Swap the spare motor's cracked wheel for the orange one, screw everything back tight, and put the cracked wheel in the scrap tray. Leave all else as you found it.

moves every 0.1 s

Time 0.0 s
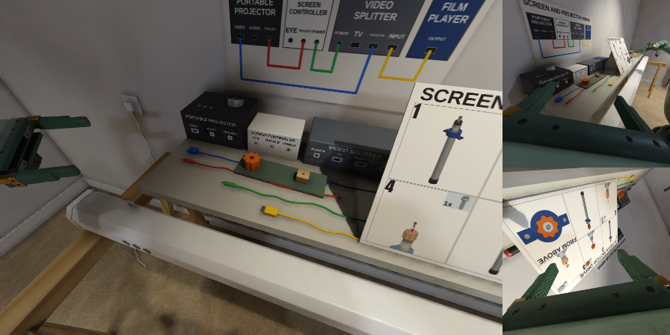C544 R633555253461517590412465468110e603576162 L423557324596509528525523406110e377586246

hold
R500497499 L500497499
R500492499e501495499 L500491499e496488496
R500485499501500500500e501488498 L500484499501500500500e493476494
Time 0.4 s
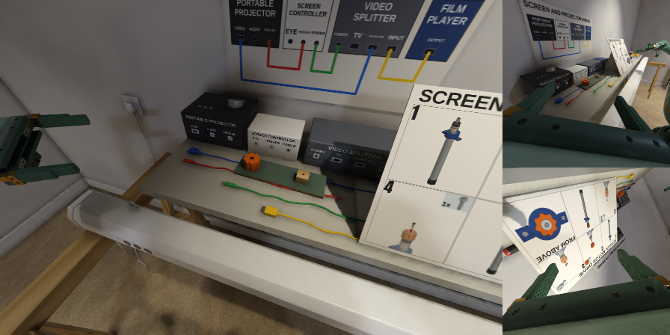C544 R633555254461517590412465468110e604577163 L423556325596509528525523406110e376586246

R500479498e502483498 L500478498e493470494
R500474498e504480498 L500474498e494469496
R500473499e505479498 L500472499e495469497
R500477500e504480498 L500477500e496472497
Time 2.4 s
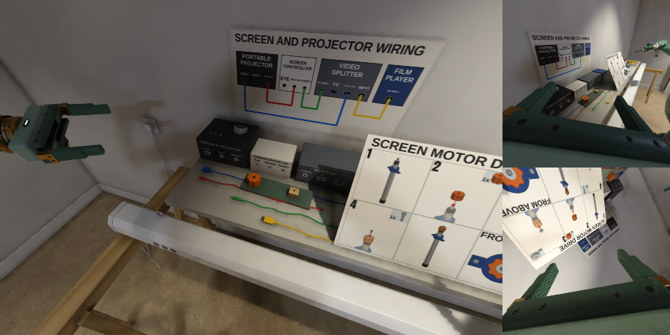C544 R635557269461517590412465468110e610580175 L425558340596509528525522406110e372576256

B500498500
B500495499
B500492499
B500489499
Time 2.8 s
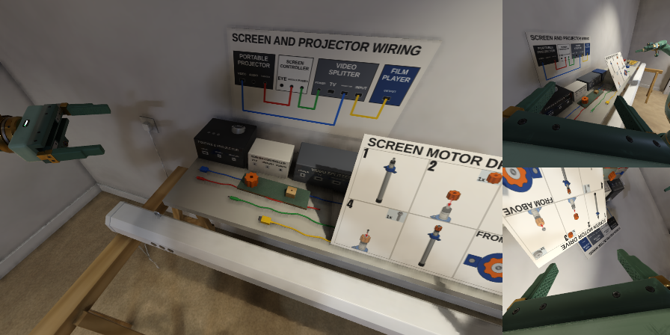C544 R635557269461517590412465468110e610580175 L425558340596509528525522406110e372576256

B500486499
B500483498
B500480498
B500478498
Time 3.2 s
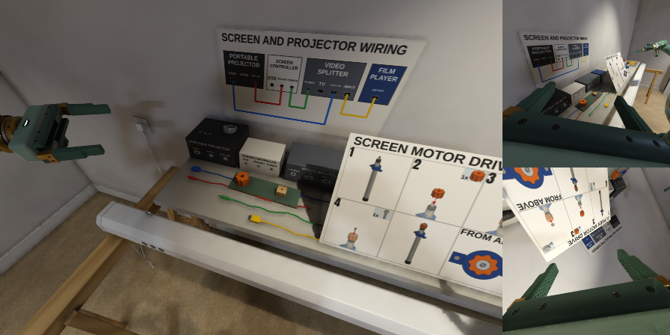C544 R635557269461517590412465468110e609580175 L425558340596509528525522406110e371576256

B500475497
B500472497
B500469497
B500467496
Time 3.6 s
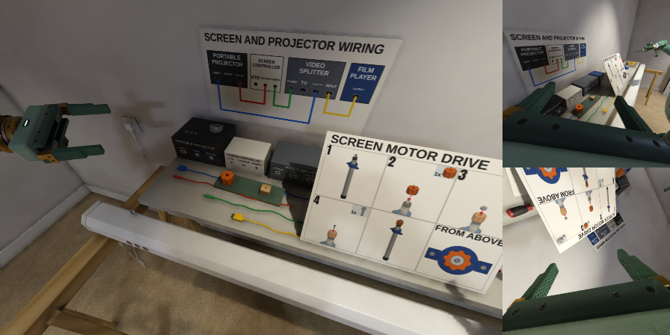C544 R635557269461517590412465468110e608580175 L425558340596509528525522406110e371576256

B500465496
B500462496
B499460496
B499457495
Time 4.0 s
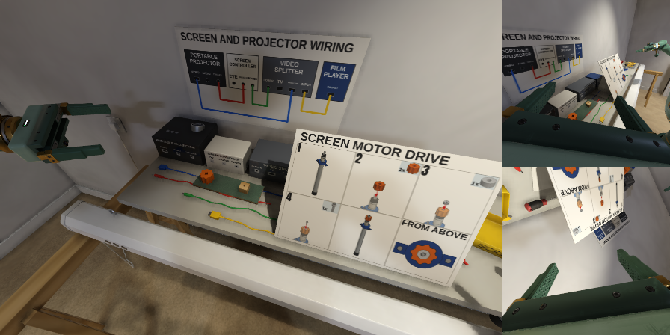C544 R636556269461517590412465469110e610580174 L425558340596509528525522406110e373576256

B500456495
B500454495
B500452495
B500450494
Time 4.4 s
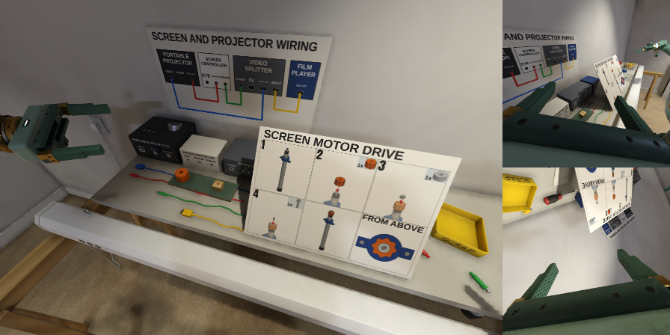C544 R635557269461517590412465468110e608580175 L425558340596509528525522406110e370576256

B500449494
B500447494
B499446494
B499444494
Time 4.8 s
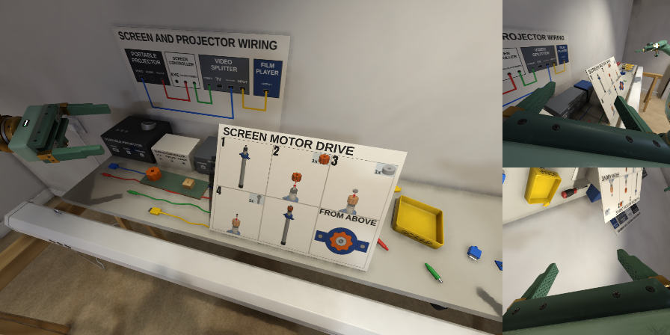C544 R636556269461517590412465468110e607580175 L425558340596509528525522406110e369576256

B500443494
B500443494
B500442494
B500441494
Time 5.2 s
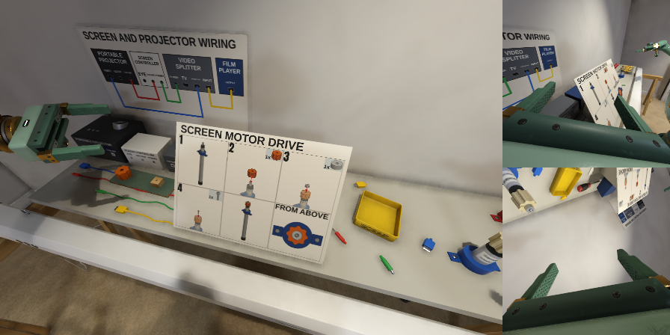C544 R636556269461517590412465468110e607580175 L425558340596509528525522406110e369576256

B500440494
B499441493
B499440493
B500440493
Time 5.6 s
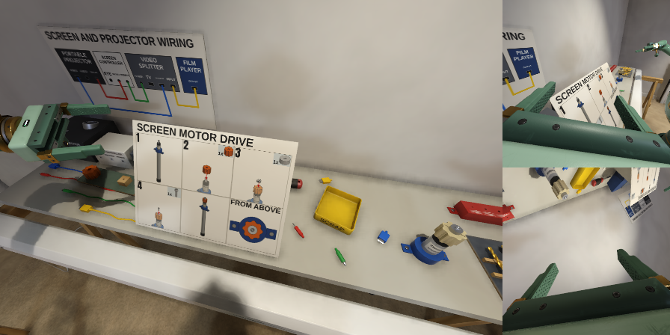C544 R635557269461517590412465468110e607580175 L425558340596509528525522406110e369576256

B500441494
B500440494
B499440494
B499441493
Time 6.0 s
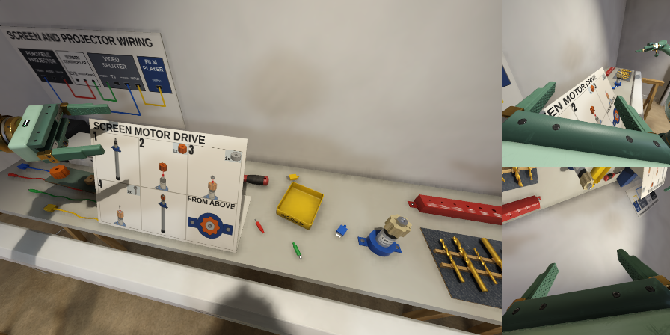C544 R635557269461517590412465468110e607580175 L425558340596509528525522406110e369576256

B500443493
B500443494
B500444494
B500445494
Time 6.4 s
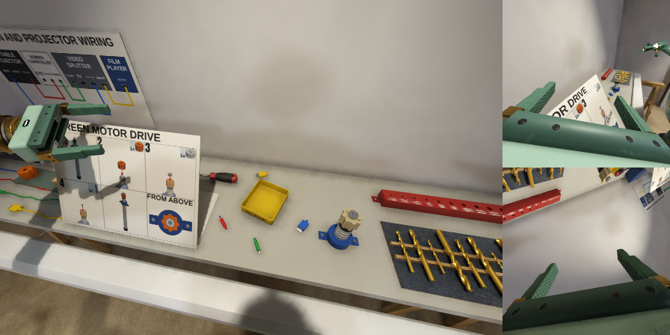C544 R635557269461517590412465468110e607580175 L425558340596509528525522406110e369576256

B499447494
B499449495
B500449495
B500451495
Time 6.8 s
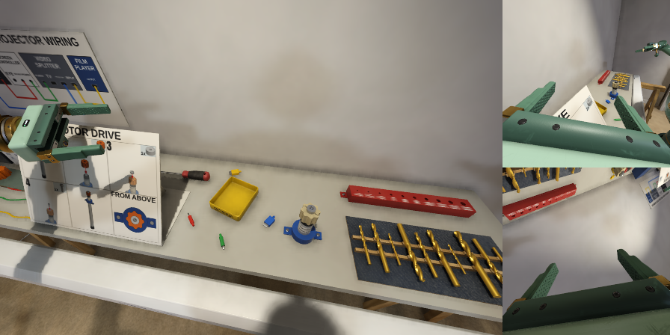C544 R635556269461517590412465468110e608580175 L425558340596509528525522406110e370576256

B500453495
B500456495
B500457495
B500459495
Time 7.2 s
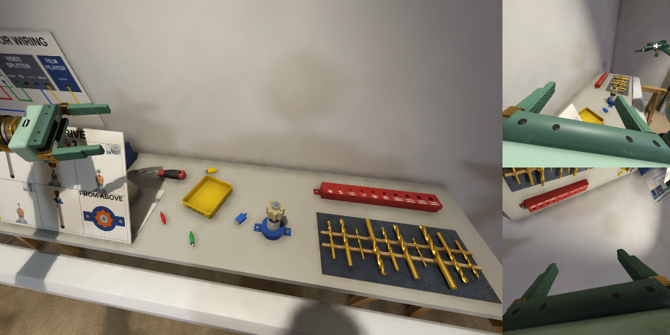C544 R635556269461517590412465468110e610580175 L425558340596509528525522406110e373576256

B500461496
B500463496
B500466496
B500469497
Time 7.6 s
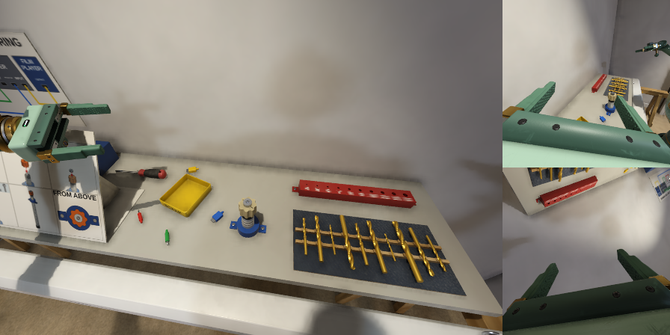C544 R635557269461517590412465468110e608580175 L425558340596509528525522406110e370576256

B500471497
B500474497
B499477497
B499479498
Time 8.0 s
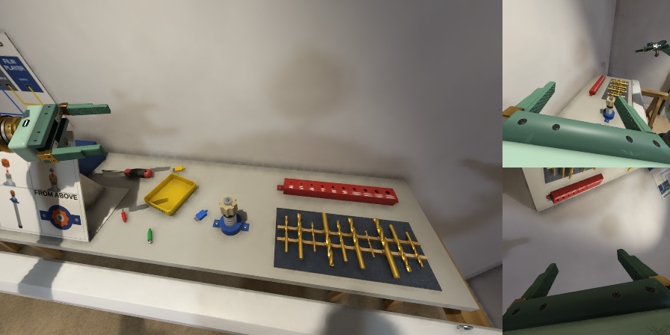C544 R635557269461517590412465468110e609580175 L425558340596509528525522406110e371576256

B500482498
B500485498
B500488499
B500491499
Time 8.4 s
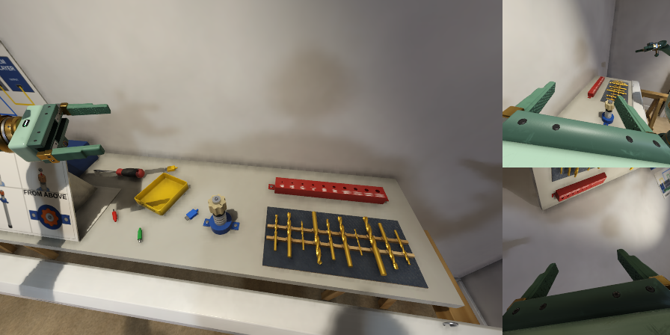C544 R635557269461517590412465468110e609580175 L425558340596509528525522406110e372576256

B500494499
hold
hold
hold
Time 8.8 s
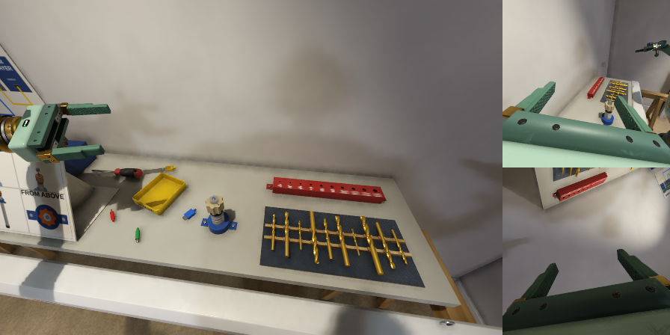C544 R635557269461517590412465468110e610580175 L425558340596509528525522406110e372576256

hold
hold
L500500500478498493500
L500500500456496486500
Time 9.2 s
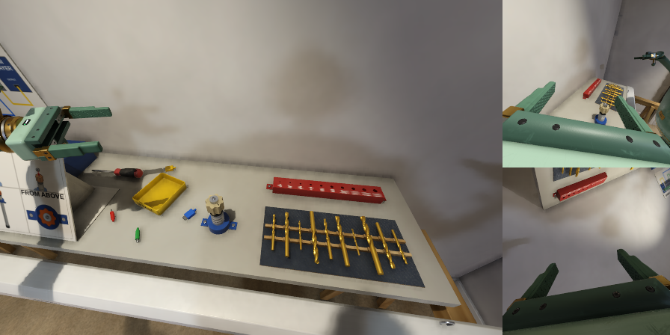C544 R635557269461517590412465468110e610580175 L425558340596509528528499404110e372576256

L500499500448495484500
L501500501451494485460
L503504509467490492460
L505509517483486500460
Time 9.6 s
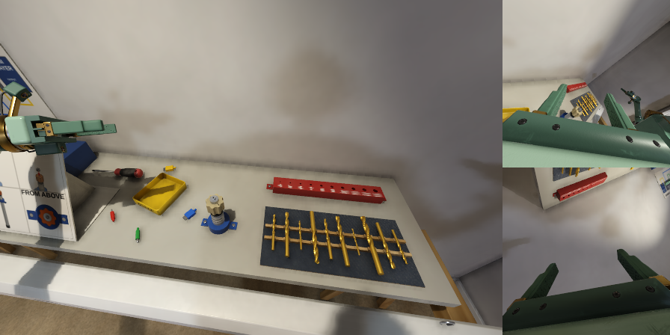C544 R635557269461517590412465468110e610580175 L426559342593512534534442426059e369571254

L504511521490484504478
L504512522491483504500
L503513522492483504500
L502513522492483505500
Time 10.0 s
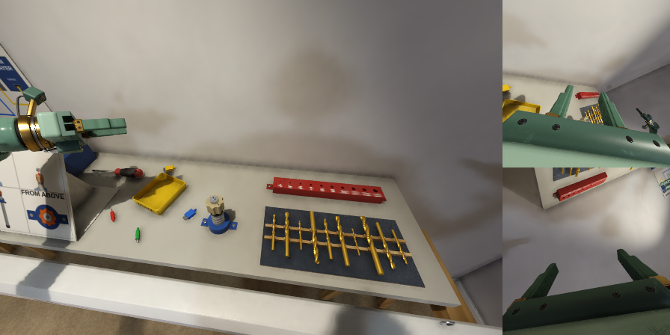C544 R635557269461517590412465468110e610580175 L428565352582524552554435446048e368567253

L501513522491483505500
L501514521491483505500
L500515521492483505500
L498515520492483505500e500486512
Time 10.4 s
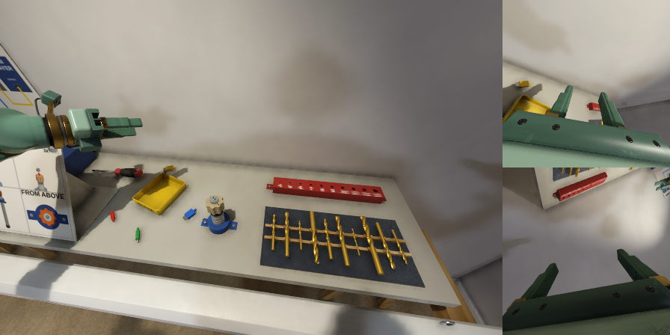C544 R635557269461517590412465468110e610580175 L428570359567536565567434467048e366558256

L496515519491483505500e503497513
L495515518491483505500e506506515
L494515518492483505500
L493516518492483505500
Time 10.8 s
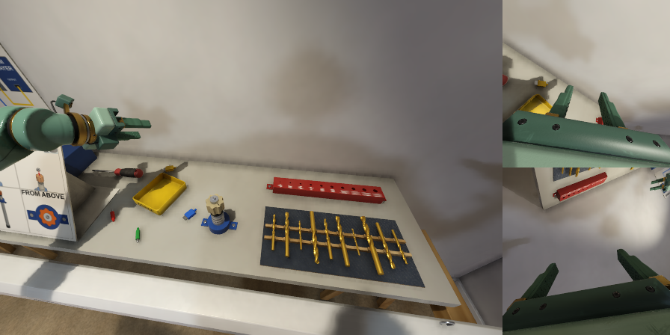C544 R635557269461517590412465468110e610580175 L427578368545550574577437496048e368560263

L491517517491483505500
L490517516491483505500
L489517514491483505500
L488517513491483505500
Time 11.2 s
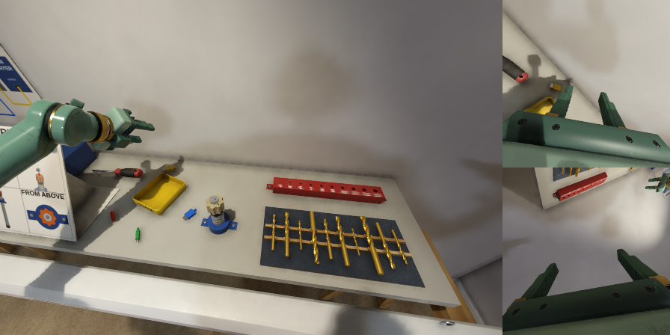C544 R635557269461517590412465468110e610580175 L422586375522563574579444524048e374565271

L487517512491483505500
L486517510491483505500
L485518508491483505500
L484517506491483505500
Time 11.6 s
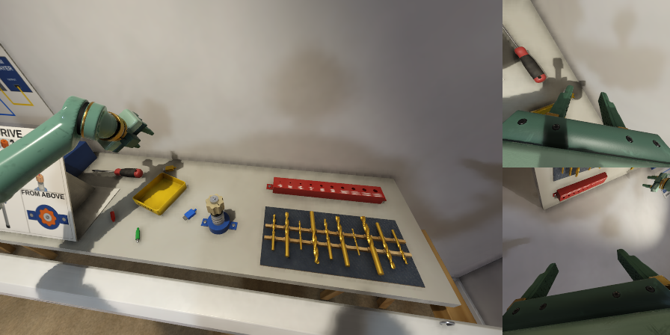C544 R635557269461517590412465468110e610580175 L416594379500573568574454550048e379567279

L483517505491483505500e511494518
L482516504491484505500e509489518
L482516502491484505500e509485518
L481515501490484504500e509484517
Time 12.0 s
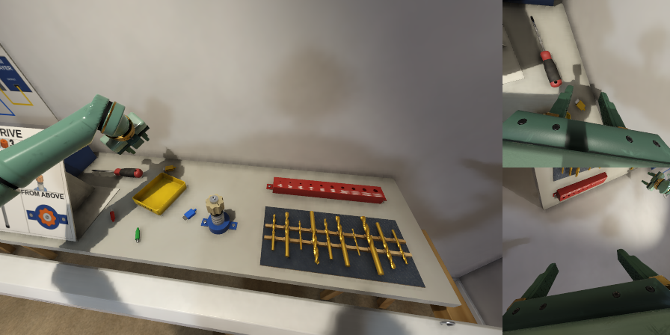C544 R635556269461517590412465468110e610580175 L408601381479581555561467572048e384563287

L480514499490483504500e511484517
L481514497491484504500e512488516
L480513497491484505500e513489515
L481514496491484505500e515491516
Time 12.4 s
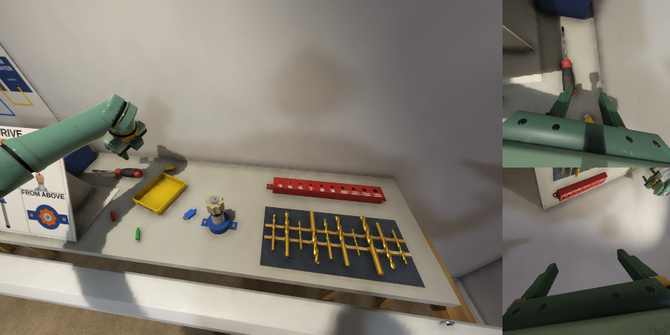C544 R635557269461517590412465469110e610580175 L399607380462585536543482588048e389557294

L481513495491484504500e517491518
L480512494491484504500e518489517
L480511493491484504500e520489517
L482509493491485504500e523492517
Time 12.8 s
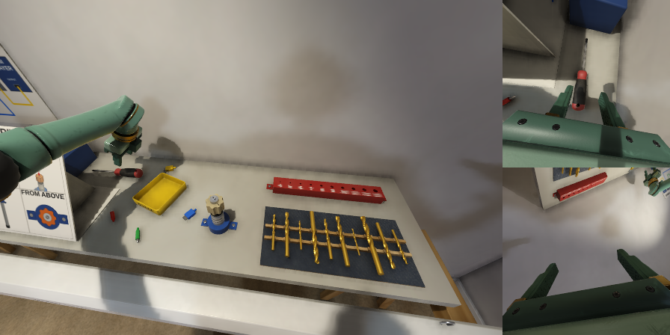C544 R635557269461517590412465468110e610580175 L391612378451586517524495597048e397553301

L489505496494491503500
hold
hold
hold
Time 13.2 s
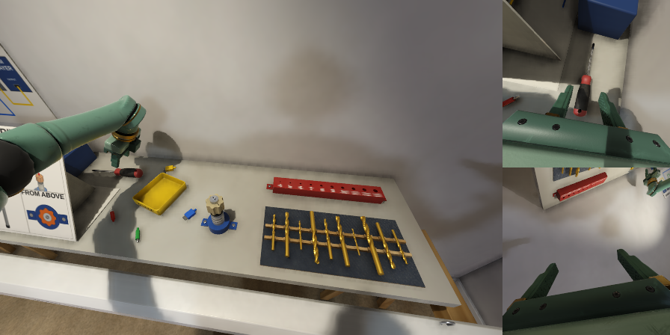C544 R635556269461517590412465468110e610580175 L388613377448585508516500599048e401552303

L488520500500500500492e503506501
R498501503500500500460 L476538502e510513502
R484505516500500500460 L475538503e513517502
R471510530500500500460 L482527502501500500500e512516502
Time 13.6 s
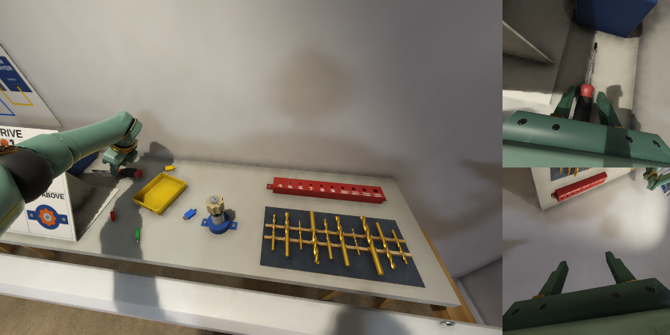C544 R631558274461517590412465468057e610581175 L380626378448585508516501599040e405557304

R465513537500500500478 L490517501e508511501
R463513538 L496509501501501500460
R463513538 L498503500
R464512537 L498501500500500500500
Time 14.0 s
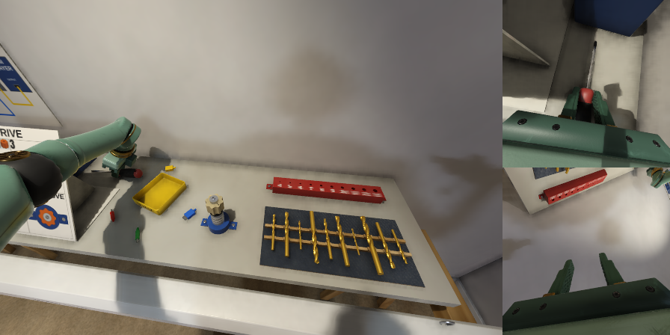C544 R616564291461517590412465468048e610585181 L378629379448585509516500599026e407560305

R463512537 L499497500
R463513538 L499490500
R464513537 L499477500
R465511535499500500500 L503467499
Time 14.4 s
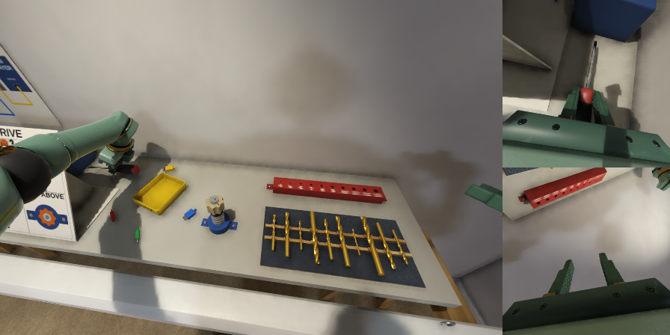C544 R600569308461517590412466468048e616586189 L378622379447585509516500599026e405557304

R465509532498499501500 L515460496500500498500
R467506528497498501500e516494532 L528460492499500496500
R468501523496496500500 L536463488499500495500
R469497518494495500500 L540466486499499495500
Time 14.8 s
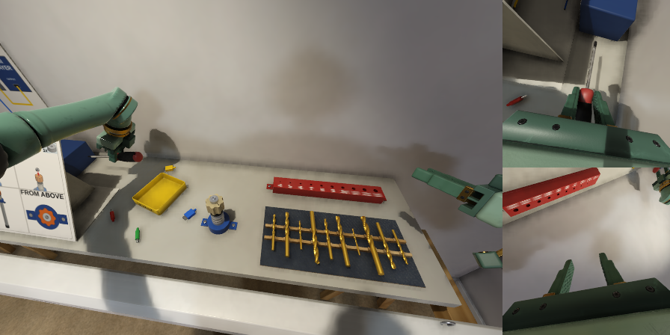C544 R588571319457520588413464466048e623582202 L388608375451587509517499599026e397546302

R470492511492493500500 L543469484499499495500
R472487505490491501500 L544471483499500495500
R474482499488489501500 L545473482499500495500
R475478494487488501500 L545475481499499495500
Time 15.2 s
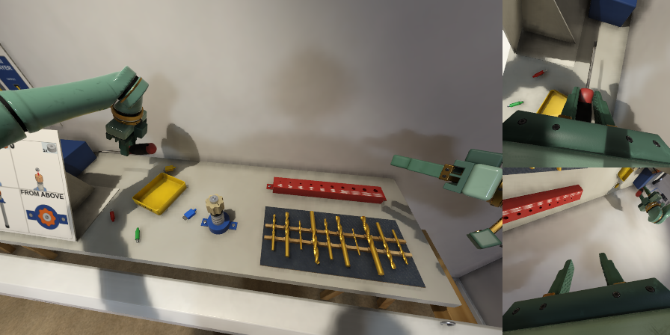C544 R574565322445533576419456460048e631572215 L409594367458590508516498599026e395538300

R476476491486487500500 L546476480498499495500
R477475490486487500500 L547477480498500495500
R478474490486487501500 L547478480499500495500
R477474490486487501500 L547478480499500494500
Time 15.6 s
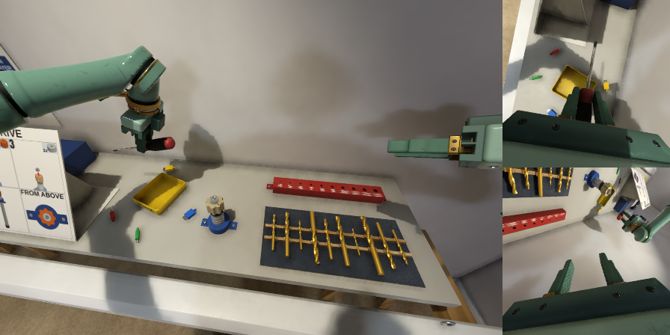C544 R564554318432546556428446456048e634562229 L428585358465593507515498599026e397533302

R476474489486486501500 L547479480499500494500
R477474489486486501500 L547480479499500495500
R477473489486487501500 L548481479499500495500
R478473490487487501500 L548481479499500495500e520486508
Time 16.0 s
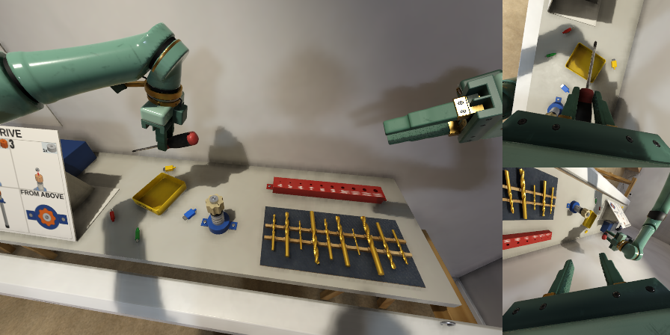C544 R553543314422554531438436456048e630559247 L448577350472596506515498599026e403529304

R477473490487487501500 L549481478499500495500e522486508
R479475490484490502500 L548482478499499495500
R487484493473506504500 L548482478499499495500
R496495497462522505500 L548482479499500495500
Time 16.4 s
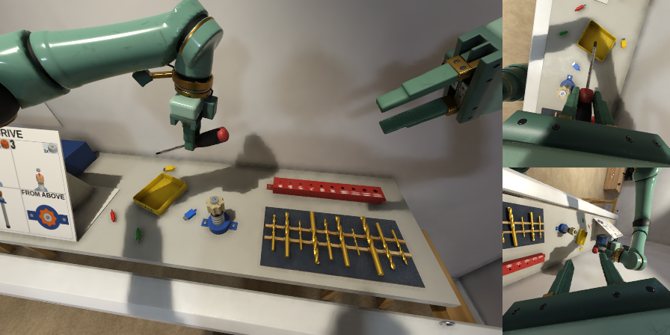C544 R546535311418556512442421480048e624553261 L469569340478597505514498599026e414524308

R500499499456529505500e499503502 L549482477499500494500
R501499499455531505500 L549483477499500494500
R500500500455531505500 L547484478499500495500
R499500500455531505500 L547483479499500495500
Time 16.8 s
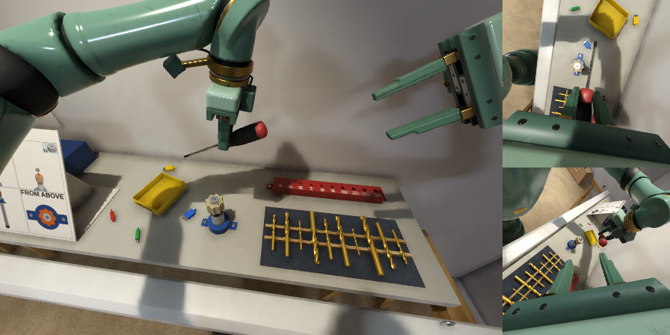C544 R546535311418556512455425549048e623553262 L487563332484599504514498599026e427522311

R500500499455531506500 L548484478499500495500
R500499499455531506500 L547484477500500495500
R500499499455531505500 L547484477500500495500
R500500499457529504500e498502502 L547485478499500495500
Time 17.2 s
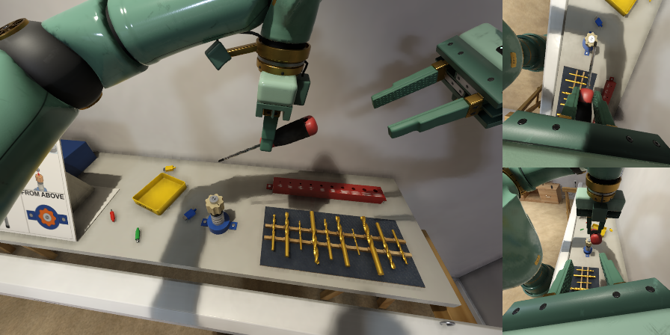C544 R546535311418556512502482598048e623553262 L510555321492600503513498599026e443519311

R500500499473518503500 L547486478499500494500
L545486479500500495500
L528491487500500497500
L509497495
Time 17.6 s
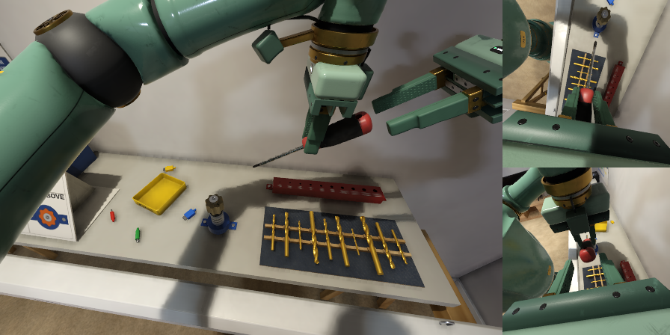C544 R546535311418556512513498599048e622554262 L525551314497600503513498599026e457517309

hold
hold
L500499500
hold
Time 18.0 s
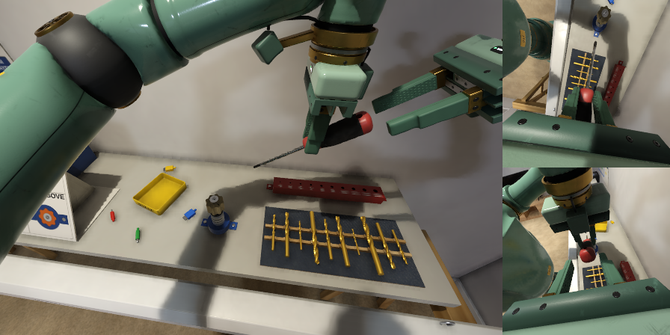C544 R546535311418556512513498599048e623554262 L525551314497600502513498599026e457518309

R500499499
R500499499
hold
hold
hold
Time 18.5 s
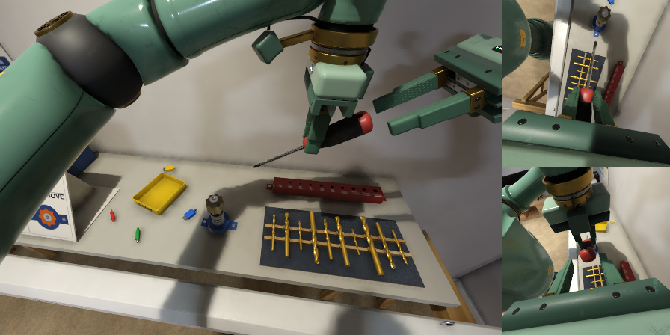C544 R547535311418556512513498599048e623554262 L525551314497600503513498599026e457518309

B499507503
B498519508
B497531513
B496541517
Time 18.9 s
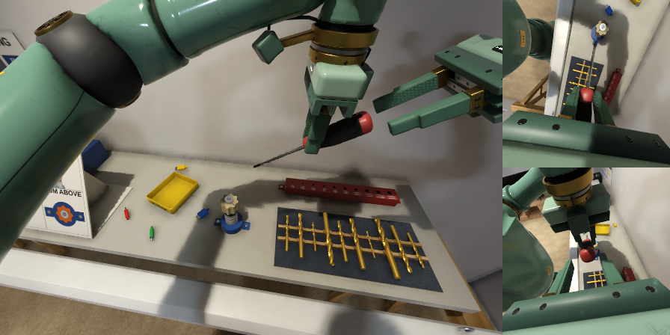C544 R547535311418556512513498599048e625554261 L525551314497600503513498599026e460518309

L497499500500500499500 B495548520
B495551521
B495550520
B495545518
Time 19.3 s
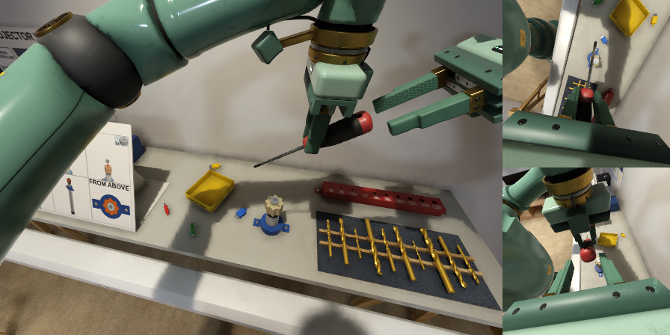C544 R547535311418556512513498599048e626554261 L525551314498600502513498599026e461518309

B496536515
B498524510
B499512505
hold
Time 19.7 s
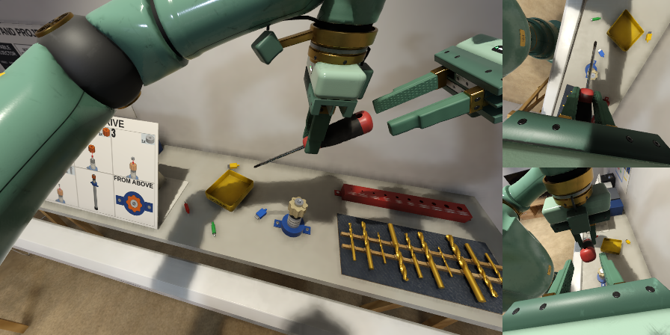C544 R547535311418556512513498599048e624554262 L525551314498600502513498599026e458518309

hold
hold
hold
hold
